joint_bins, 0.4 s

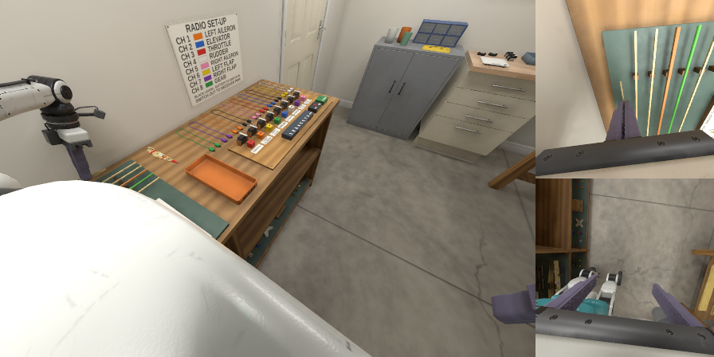R joints 131 60 -98 129 -56 98 -109, 297 -225 269, 0 0 -100, 0 -100 0, 128. L joints 71 99 -89 55 90 -92 -40, 124 769 64, -34 -2 -94, 8 -100 0, 2. Torso joints 396. Base. Head 34 49. Camera 135 44 502, 55 37 -75, 56 -83 0

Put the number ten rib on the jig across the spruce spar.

127 129 127 130 126 126 128 255 154 147 134 169 126 94 190 0 131 128 128 128 128 128
